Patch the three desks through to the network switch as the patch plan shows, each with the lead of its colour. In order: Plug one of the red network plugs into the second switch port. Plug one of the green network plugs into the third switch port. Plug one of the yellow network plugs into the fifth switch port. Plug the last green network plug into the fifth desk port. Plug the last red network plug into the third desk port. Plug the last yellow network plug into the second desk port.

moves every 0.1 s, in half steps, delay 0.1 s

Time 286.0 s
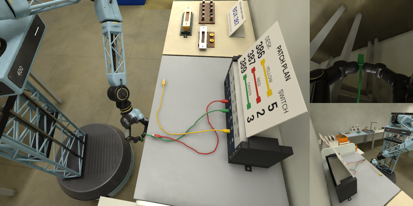C556 R462722345530583453574512567006t500483659i530619662m500512660r470619662e435579455

Ri500492505r500493505
Ri500492505
Ri500492505
R496500502i500492505r500501499
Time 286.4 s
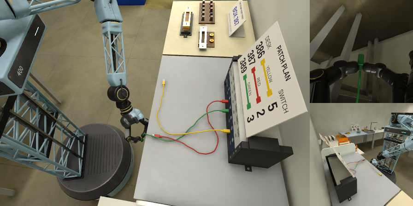C556 R462722345530583452574512567006t500483659i530608669m500512660r470607671e435579455

R487500506i500492504
R471500512501500498500
R453498517
R439486525503500495500i500496502m500476484
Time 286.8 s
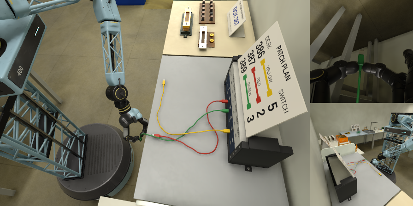C556 R459722346530583453574511567006t500483659i530599674m500512660r470603673e433580457

R428468530508502491500
R431444529513504484500
R449420524517508478500e462456533
R477404516522516474500e494438513
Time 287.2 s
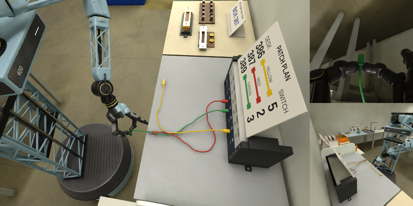C556 R445715352535583457575502566006t500483659i530596676m500512660r470603673e422577465

R509400508526522471500e536420488
R536408500530528469500e569412466
R554420494532534469500
R562430493535538472500
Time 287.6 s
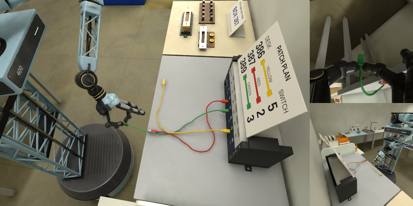C556 R446694355547581466582474551006t500483659i530595676m500512660r470603673e427561464

R567440489536540473500
R569448485536540473500
R569452485537542476500
R568456487537542476500e567412396
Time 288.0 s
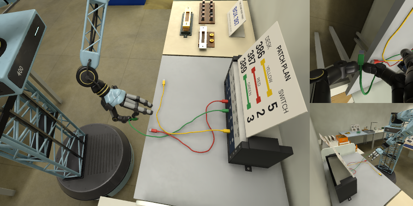C556 R460681354554579472584448515006t500483659i530595676m500512660r470603673e447540446

R569460485539540477500e557416397
R570462484539540480500
R573462483539540480500
R576466482539540480500
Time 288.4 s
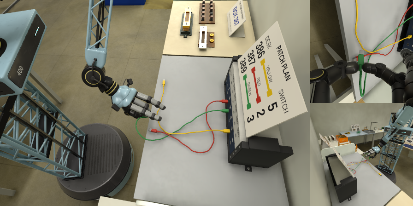C556 R475672351559577476573437473006t500483659i530595676m500512660r470603673e460520422

R576468482541540481500
R579470482540540483500
R580472480540538483500e512444393
R584474481541538484500e508454393
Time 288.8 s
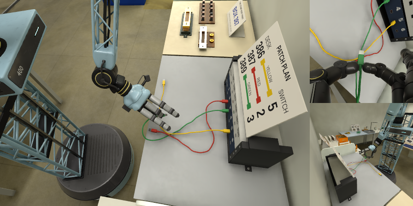C556 R492665347563575479549441435006t500483659i530595676m500512660r470603673e466504397

R587478480541536484500e506460392
R589480477541536484500e503470392
R593484474540534486500e503478397
R597488475539532487500e502488401
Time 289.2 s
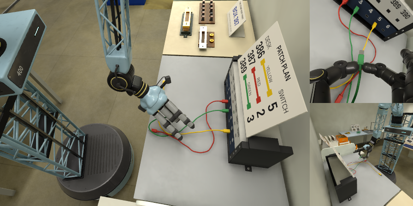C556 R511660343566573483519461410006t500483659i530595676m500512660r470603673e467496375

R600492474536528488500e503498407
R597494475533524490500e503506418
R588498478526518493500
R576502482518514495500
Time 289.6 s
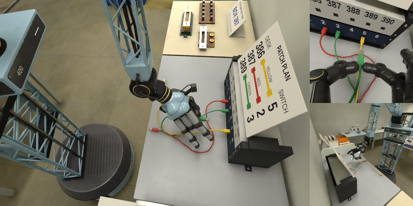C556 R533658338569571487495487401006t500483659i530595676m500512660r470603673e467495356

R563504488512508496500
R548504493508504498500
R530502494
R518502498501500498500
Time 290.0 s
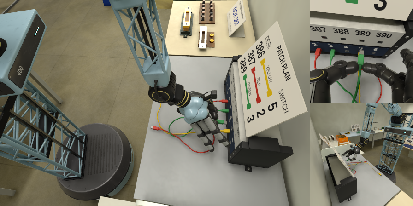C556 R547659334570570489487498401006t500483659i530595676m500512660r470603673e468498348

Rt500518487i500499500m500476485
hold
hold
hold
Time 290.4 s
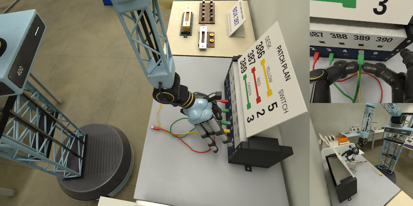C556 R549659334571570489486498401006t500483659i530594677m500512660r470603673e469499347

Ri500507497r500506496
Ri500515492
Ri500515492
Ri500514491r500506496
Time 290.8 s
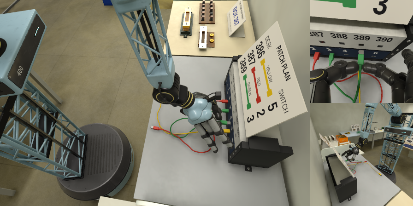C556 R549659334571570489486498401006t500483659i530600674m500512661r470604673e469499347

Ri500514490
Ri500514490r500506496
Ri500511492r500506496
Ri500508493r500506496
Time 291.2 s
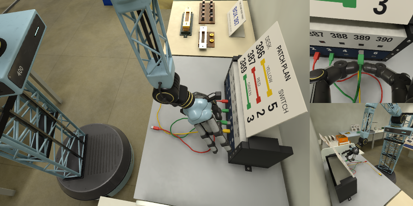C556 R549659334571570489487498401006t500483659i530618662m500512661r470606671e469499347

hold
hold
R503500499503500499500
R507500500504500498500
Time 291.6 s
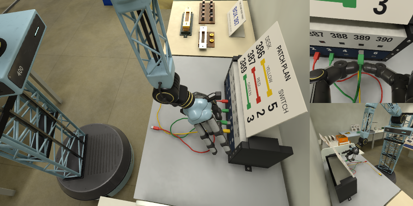C556 R549659334571570489487498401006t500483659i530622659m500512661r470612668e469499347

R509500497509498494500
R511500498513498492500
R509500497513498494500
R509500497510498495500
